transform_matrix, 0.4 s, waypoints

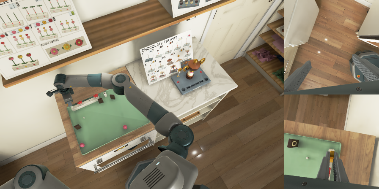R 813 -139 975, 10 17 -98, 86 -50 0, 11. L 560 555 1071, 0 0 -100, 0 -100 0, 128. Base. Camera 119 8 2063, 25 -38 -89, -85 -52 -2
right matrix: 0.493 0.864 0.102 0.813 0.846 -0.503 0.174 -0.139 0.202 0.000 -0.979 0.975; gripper: 0.011
left matrix: 1.000 -0.001 -0.002 0.560 -0.001 -1.000 0.000 0.555 -0.002 0.000 -1.000 1.071; gripper: 0.128
base: 0.000 0.000 0.000

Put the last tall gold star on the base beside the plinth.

right matrix: 0.493 0.864 0.104 0.810 0.846 -0.504 0.175 -0.139 0.203 0.002 -0.979 1.011; gripper: 0.007
left matrix: 1.000 -0.001 -0.001 0.560 -0.001 -1.000 0.000 0.555 -0.001 0.000 -1.000 1.071
